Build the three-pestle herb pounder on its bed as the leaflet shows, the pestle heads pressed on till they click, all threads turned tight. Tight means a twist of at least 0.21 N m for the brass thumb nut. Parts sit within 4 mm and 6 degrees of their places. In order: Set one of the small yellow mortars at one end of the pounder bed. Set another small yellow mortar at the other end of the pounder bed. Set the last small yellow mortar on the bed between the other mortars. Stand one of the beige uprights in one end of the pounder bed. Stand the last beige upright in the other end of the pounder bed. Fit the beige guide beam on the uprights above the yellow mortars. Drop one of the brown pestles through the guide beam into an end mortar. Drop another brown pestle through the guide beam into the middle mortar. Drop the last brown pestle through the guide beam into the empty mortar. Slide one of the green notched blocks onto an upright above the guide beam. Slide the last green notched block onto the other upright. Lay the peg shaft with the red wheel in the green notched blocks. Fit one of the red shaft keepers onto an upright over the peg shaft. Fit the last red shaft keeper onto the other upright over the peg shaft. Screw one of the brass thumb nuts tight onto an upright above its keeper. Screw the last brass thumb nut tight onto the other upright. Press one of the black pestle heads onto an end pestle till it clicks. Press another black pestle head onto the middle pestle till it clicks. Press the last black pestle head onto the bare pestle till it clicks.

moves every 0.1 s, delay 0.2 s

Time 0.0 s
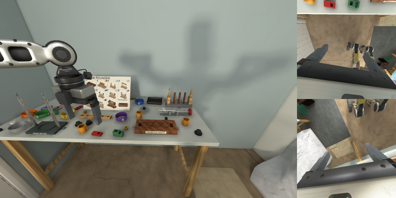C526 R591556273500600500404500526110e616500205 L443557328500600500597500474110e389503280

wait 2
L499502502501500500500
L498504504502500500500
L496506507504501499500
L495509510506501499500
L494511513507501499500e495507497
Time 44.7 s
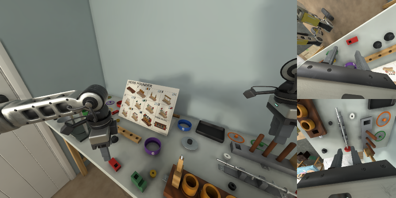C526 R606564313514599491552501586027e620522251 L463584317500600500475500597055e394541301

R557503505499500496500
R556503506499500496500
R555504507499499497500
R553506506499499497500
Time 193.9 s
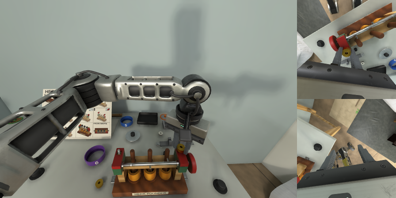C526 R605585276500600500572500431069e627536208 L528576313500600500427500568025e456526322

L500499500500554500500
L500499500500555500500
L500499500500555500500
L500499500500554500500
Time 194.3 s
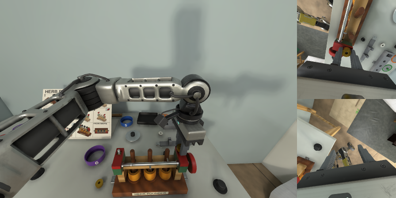C526 R605585276500600500572500431069e627536208 L528576313500600500499500600025e456529322

L500499500500554500500
L500499500500555500500
L500499500500555500500
L500499500500554500500
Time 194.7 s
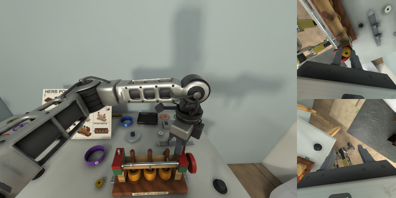C526 R605585276500600500572500431069e627536208 L528576313500600500572500570025e457531323

L500499500500554500500
L500499500501555500500
L500499500501555500500
L500499500500554500500
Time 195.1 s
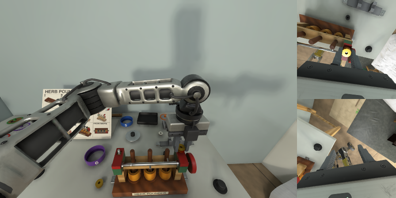C526 R605585276500600500572500431069e627536208 L528576313500600500600500496025e457532323

L500499500500554500500
L500499500500554500500
L500499500500555500500
L500498500500551500500
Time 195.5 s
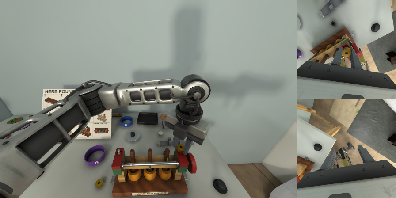C526 R605585276500600500572500431069e627536208 L528576313500600500566500425025e457534323

L500498500500532500500
L500499500500512500500
hold
hold
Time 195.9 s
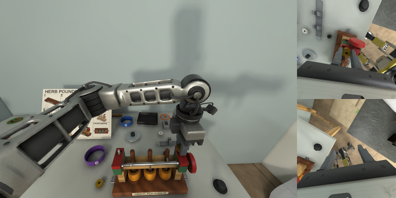C526 R605585276500600500572500431069e627536208 L528576313500600500505500400025e458534323

hold
hold
L500498500
hold
hold
L500498500
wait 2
L500498500500492500510
L500498500500482500509
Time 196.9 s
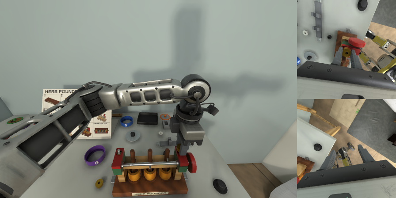C526 R605585276500600500572500431069e627536208 L528576313500600500503500400025e458534323

L500499500500467500500
L500501500500454500500
L500501500500447500500e498495500
L500500500500446500500
